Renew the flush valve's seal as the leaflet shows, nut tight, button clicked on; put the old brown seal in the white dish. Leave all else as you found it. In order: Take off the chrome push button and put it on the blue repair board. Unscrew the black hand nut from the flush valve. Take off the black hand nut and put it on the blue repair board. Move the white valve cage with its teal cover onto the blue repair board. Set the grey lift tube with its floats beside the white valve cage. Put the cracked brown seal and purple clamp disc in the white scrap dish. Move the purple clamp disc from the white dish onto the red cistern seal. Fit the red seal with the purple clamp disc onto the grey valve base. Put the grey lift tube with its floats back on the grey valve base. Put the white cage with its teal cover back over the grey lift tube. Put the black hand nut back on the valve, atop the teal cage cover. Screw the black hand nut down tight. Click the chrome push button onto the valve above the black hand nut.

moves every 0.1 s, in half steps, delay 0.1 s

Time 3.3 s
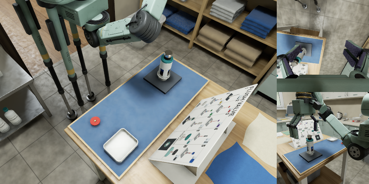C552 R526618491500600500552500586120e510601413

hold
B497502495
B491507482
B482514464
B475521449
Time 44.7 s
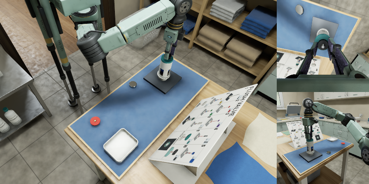C552 R541643428500600500524500597031e463615397

hold
R500500500500496500500
hold
hold
R500494500
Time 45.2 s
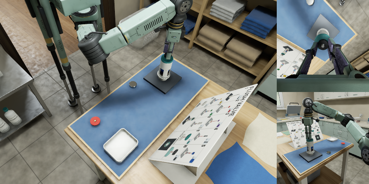C552 R541643428500600500504500600031e463616397

R500486500
R500470500
R498458500
R491456492500506500500
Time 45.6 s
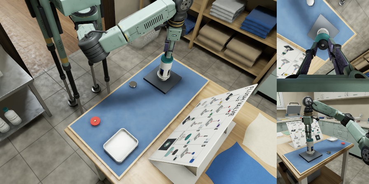C552 R541638428500600500505500600031e464613399

R483466482500514500500
R466498465500522500500
R452532452500526500500e434514475
R445558445500530500500
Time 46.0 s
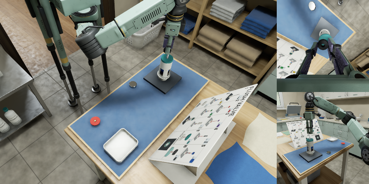C552 R536635423500600500516500599031e456613396

R443570444500532500500
R447576447500532500500e413512485
R451582450500532500500e414508492
R452586452500532500500e427522490
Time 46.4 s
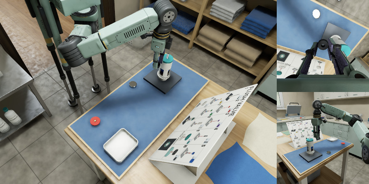C552 R524650411500600500538500592031e438617392

R459590458502532500500
R464596465502534500500
R473596472500532500500
R481588482498528500500
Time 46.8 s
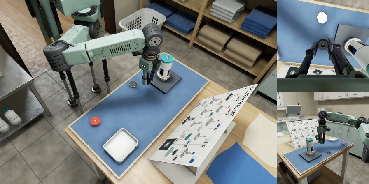C552 R516669403500600500559500581031e427626390

R490572490500522500500
R496546497500512500500
R500524500
R500514500
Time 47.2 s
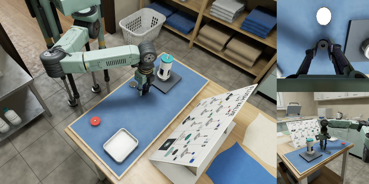C552 R514683401500600500569500572031e425631389

R500512500
hold
hold
R500502500500500500540
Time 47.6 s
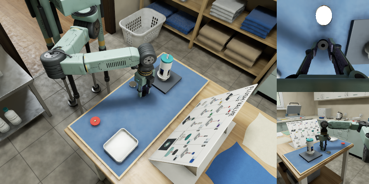C552 R514684401500600500569500572031e425631389

R500502500500500500540
R500500500500500500540
R500498500500500500537
hold
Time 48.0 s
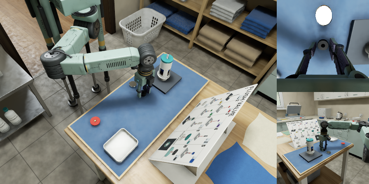C552 R514685401500600500569500572049e425631389

hold
hold
hold
hold
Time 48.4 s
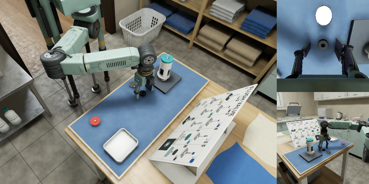C552 R514684401500600500569500572074e425631389

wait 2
R500492500
R500478500
R504446503497496495500
R507414505491490492500
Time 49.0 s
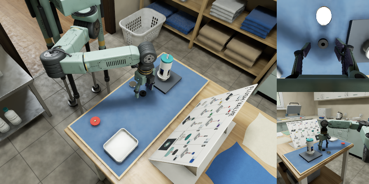C552 R515679401501600499568500573074e425629389

R514396513490486490500
R521396520490484488500
R529400528490484488500
R536406535490486488500
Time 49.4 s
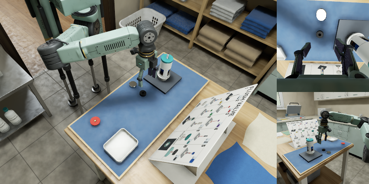C552 R518658405510599492560500580074e426619392

R546410546492486488500
R551418551492486488500
R557426556492486488500
R560434558492486486500
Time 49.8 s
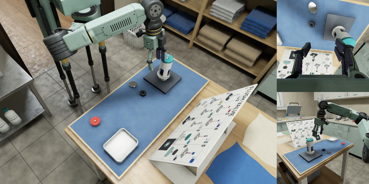C552 R529640415520597488552500586074e436610395

R562448561492486486500
R555468555494488489500e560498507
R539500540496490489500e544522494
R524526523498492491500
